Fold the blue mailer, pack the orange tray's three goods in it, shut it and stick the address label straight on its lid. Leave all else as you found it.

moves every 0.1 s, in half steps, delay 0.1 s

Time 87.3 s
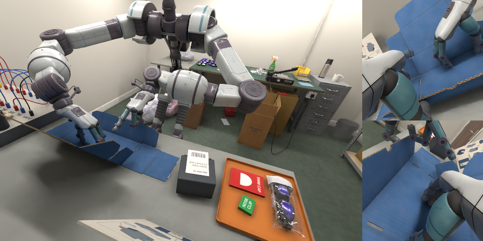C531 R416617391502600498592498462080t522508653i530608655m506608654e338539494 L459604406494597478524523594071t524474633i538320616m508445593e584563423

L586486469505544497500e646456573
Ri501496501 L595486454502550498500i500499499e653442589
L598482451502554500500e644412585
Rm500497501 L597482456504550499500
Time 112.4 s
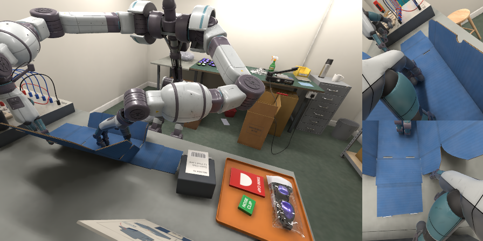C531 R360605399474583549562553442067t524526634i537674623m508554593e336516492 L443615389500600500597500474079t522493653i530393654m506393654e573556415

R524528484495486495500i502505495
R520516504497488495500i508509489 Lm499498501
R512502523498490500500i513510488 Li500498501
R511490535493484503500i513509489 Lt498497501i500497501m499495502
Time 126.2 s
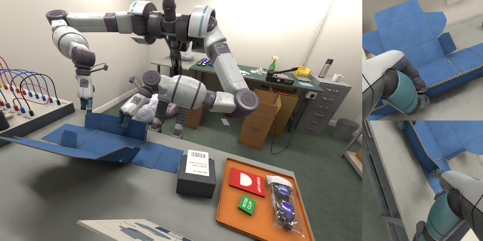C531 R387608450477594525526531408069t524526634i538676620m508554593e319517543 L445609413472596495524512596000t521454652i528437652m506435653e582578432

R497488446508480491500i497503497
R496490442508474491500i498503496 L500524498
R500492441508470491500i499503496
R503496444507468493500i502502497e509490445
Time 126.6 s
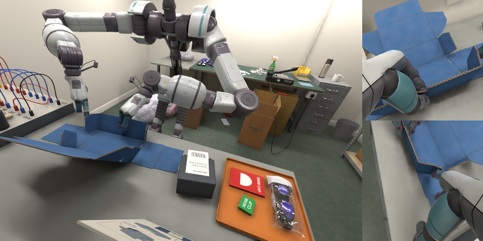C531 R386605439479594528542534416069t524526634i535678619m508554593e320516535 L445609413472596495524512596000t521454652i528437652m506434653e582578432

R510498451507466493500i504501498
R513500456507466493500i506500499
R516504462505466495500i506499501
R517506467505464495500i505498502
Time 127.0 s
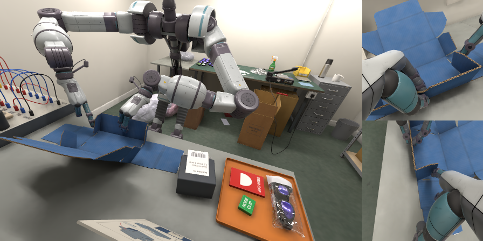C531 R389605428476593527566536434069t524526634i540678618m508554593e323516520 L445609413472596495524512596000t521454652i528437652m506435653e582578432

R518508473505464495500i501498504
R517508479505468497500i498497505
R508506489502486498500i494498503
R496500499500506500500i493500499
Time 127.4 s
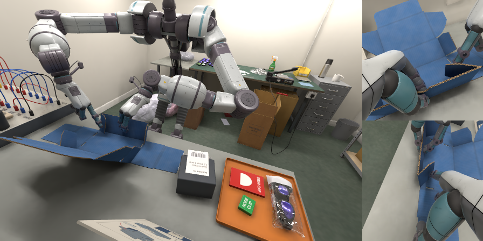C531 R392606424473593524579536450068t524526634i538675623m508554593e326518513 L445609413472596495524512596000t521454652i528437652m506435653e582578432

R485496513497524504500i493505494e488486528
R479494522495536505500i497505494
R478496530493540505500i502505495
R480500537493540505500i509504495
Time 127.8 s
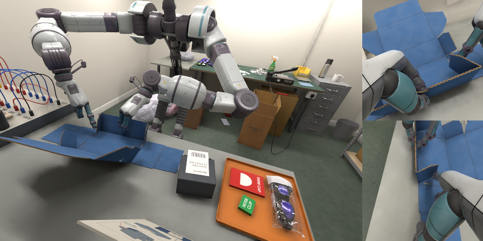C531 R389605428476593527566536434069t524526634i532677620m508554593e324516518 L445609413472596495524512596000t521454652i528437652m506434653e582578432

R485504544493538505500i510504495
R490506549491538506500i504501498
R491510555489540506500i499500500
R490514561487538503500i498501498e487500581
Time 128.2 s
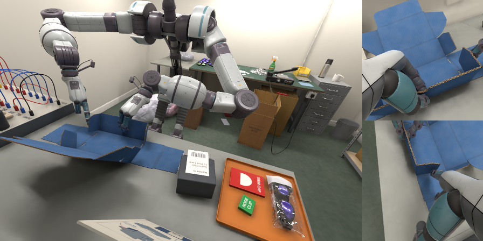C531 R386605438480594527542533416070t524526634i540679618m508554593e320516532 L445609413472596495524512596000t521454652i528437652m506434653e582578432

R487520565484534501500 L500520498
R486524569480528500500 L500516498
R484534576480518500500i500503496 L500512500
R485538574481508502500i500504495 L500508500
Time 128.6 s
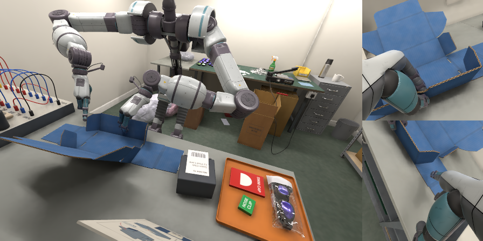C531 R384610453484597518521521404069t524526634i538678619m508554593e318517551 L445609413472596495524512596000t521454652i528437652m506434653e582578432

R489542553487504502500 L500504500
R495542525i500501498 L500500502
R499528506i500499501
Ri499498503
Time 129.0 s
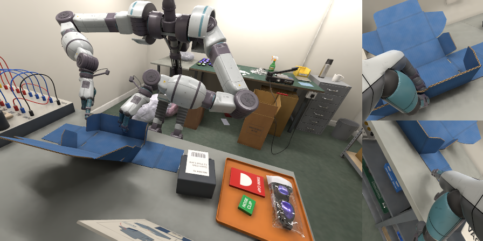C531 R382618462484598511518514403071t524526634i538681616m508554593e319519566 L445609414472596496524511597000t521454652i528437652m506435653e582578431

Ri499497504
hold
R500502500i500499500 L500500500
R498506498i500499500 L501492496504500499500
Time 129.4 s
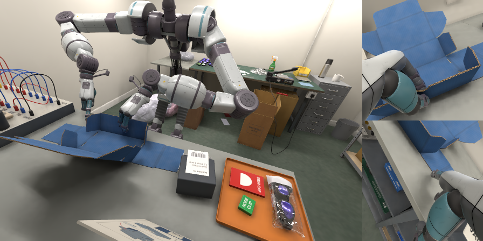C531 R382618462484598511518514403069t524526634i537677620m508554593e319519566 L445609414472596496524511597000t521454652i528436652m506435653e581578431

R496508497500498500500 L500482492506500499500
R498506498 L497472487509500498500
R498504498 L495468485511500498500e486478477
R499502496i500501500 L495464483513500498500e487474475
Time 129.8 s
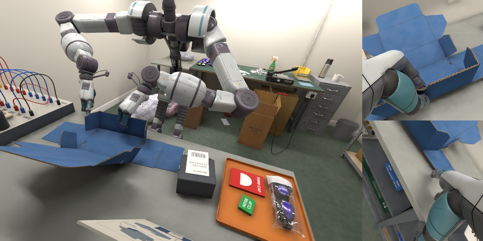C531 R382619461484598511519514403069t524526634i537677619m508554593e319519565 L445604412474596500524506597000t521454652i528436652m506435653e580576430

R500502492 L496468481513500497500e486478479
R501502484 L495472483511500496500e485482483
R505504476 L495478485507498497500
R506502469 L498490491504500499500
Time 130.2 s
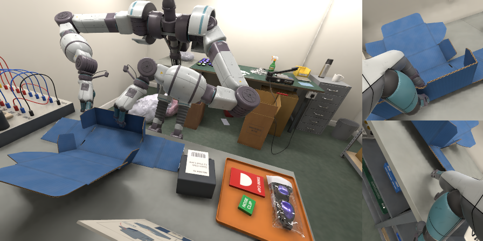C531 R382620458484598511519514403069t524526634i537678619m508554593e319520562 L444597409476597509523497597000t521453652i528436653m506435653e577571424

R507500465e498502461
R506500462
R508500463
R504498470
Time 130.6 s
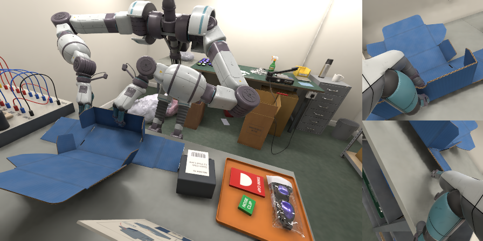C531 R383620450484598511519514403069t524526634i537678619m508554593e319521553 L444597408476597509524497597000t522453652i528436653m506435653e577571424

R499496477498500500500
R491498486494496499500 L503510507498500502500
R486498489492494500500 L503518513494500501500
R489494494i501502497 L504528519491500502500
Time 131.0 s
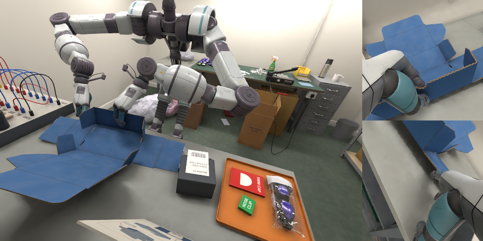C531 R382619446484598509520512403069t524526634i537677620m508554593e319521552 L444598409475597508524498597000t522453652i528436653m506435653e577571425

R499486496498498500500i501504494 L504532521489500502500
R501484496498494498500 L506538520489500502500
R499482494497490495500i500503495 L505538517489500502500e512516519
R497484493497490493500i499500499 L503534515491500502500e511512515
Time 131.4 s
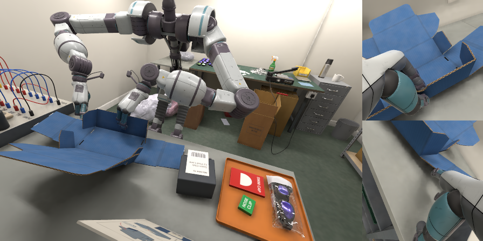C531 R381616445485599506525510404070t524526634i539679617m508554593e318520554 L445605412473596499523507597000t522454652i528435653m506435654e580576429

R500482492497488493500i498499501 L502528513494500501500
R502482488497486493500i496498503 L502522509
R503480484497486493500i495497505 L503514505500500498500
R506480483496486491500i494497504
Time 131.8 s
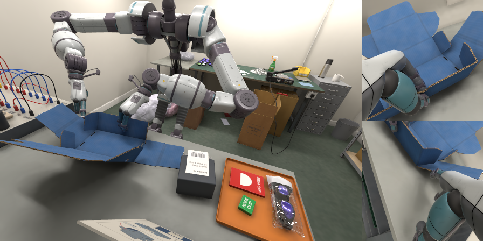C531 R382613444488599504535508406068t524526634i538675622m508554593e318518555 L444608414472596495523512597000t522454652i528435653m506435653e581578431

R508480481496484489500i496501500
R510482480498482489500i499508492
R515486477498482489500i502509490
R519492475498482489500i505504495e499490477
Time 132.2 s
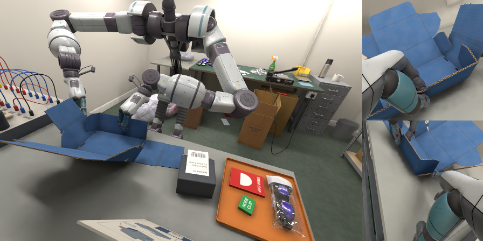C531 R384610439495600501548503413069t524526634i534676621m508554593e318517553 L445608414472596495523512597000t522454652i528436653m506435653e581578431

R520496480498482491500i509504495
R520496484499488494500i511503495
R520500490501494496500i510503494
R516498493498496498500i506503494
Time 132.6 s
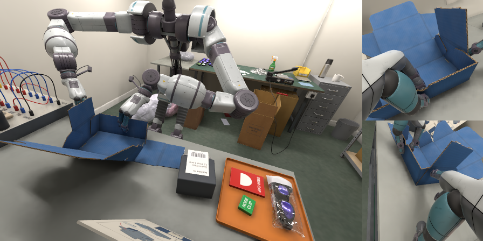C531 R388609436499600500556501417069t524526634i541678619m508554593e318516549 L445609414473596496523511597000t522454652i528436653m506435653e581578431

R509500498498498500500i501503495 Lt502474490i501516493
R494500507500504502500i496503496
R478502516501510504500i492502498
R470508527502518511500i489498504
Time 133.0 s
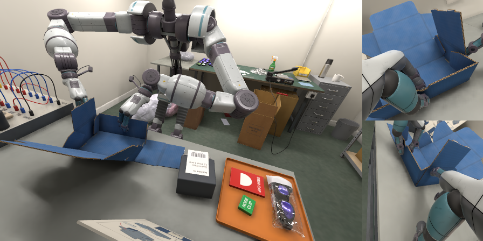C531 R388609436499600500554501416070t524526634i540679616m508554593e318516549 L445609414473596496523511597000t522454652i528436653m506435653e581578431

R473516533503526513500i490496505
R479522531503530515500i496496506
R486522528503528515500i504496506
R492506547505518513500i508499502
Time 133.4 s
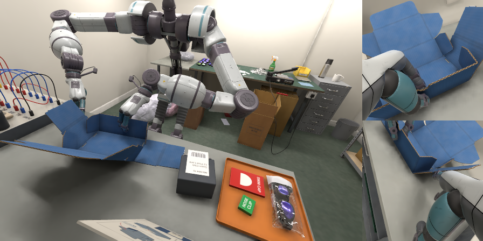C531 R382612443490599503537507407068t524526634i529676621m508554593e318517555 L445609414473596496523511597000t522454652i528436653m506435653e581578431

R496486569506506511500i507502498
R496466569507496507500i504504495
R493450554509490506500
R488430528510486502500i500503495
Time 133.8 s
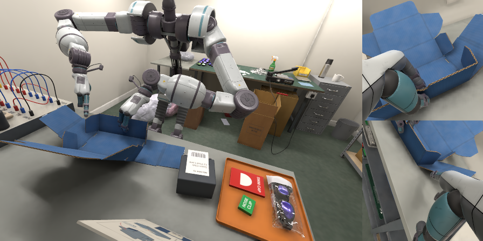C531 R380606457483598508534513407069t524526634i538676621m508554593e319515567 L445609414473596496523511597000t522454652i528436653m506435653e581578431

R486422507511484498500i500505494
R490448498
R495480497
hold
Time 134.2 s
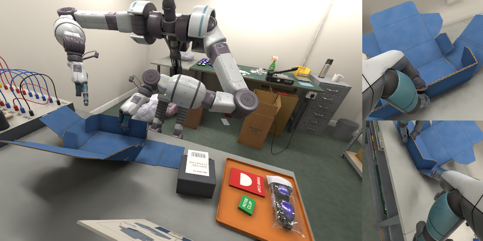C531 R378596459483598511541517410070t524526634i538680617m508554593e319512571 L445609414473596496523511597000t522454652i528436653m506435653e581578431

hold
Lt501474489m500508496
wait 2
R500500498
hold
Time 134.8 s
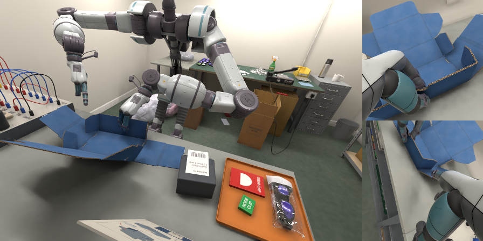C531 R378596458483598511541517410070t524526634i538680616m508554593e319512571 L445608414473596496523511597000t522454652i528436653m505435653e581578431

hold
hold
R504500503 L502502498500502500500
R505498505500502500500 L501502496
R509498508500506500500 L501502494502504500500
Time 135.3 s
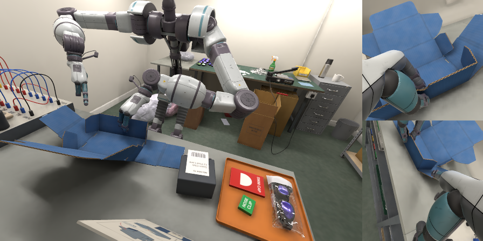C531 R379596459483598511541517410070t524526634i538680616m508554593e319512571 L445608414473596496524511596000t522454652i528436653m505436653e581578431

R512498511500508500500 L502502492502508500500
R516500513500508500500 L502502492500510500500
R517500516500510500500 L502500490500510500500
R517500516500510500500 L502500490500510500500i501517492m501506498
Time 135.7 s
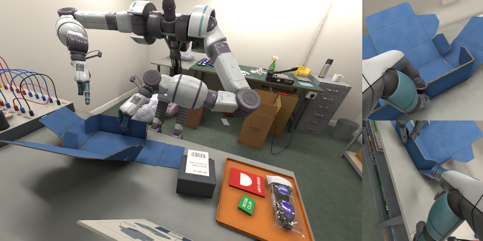C531 R382595462484598512534517408070t524526634i538680616m508554593e319512572 L445608413472596498530511595000t522453652i528435653m505437653e584576431

R517500516500510500500 L502502488500512500500
R518502514500510500500e500496500 L502502490500510500500
R516502511500508500500e498492498 L500500492500510500500
R511500508500506500500e498494500
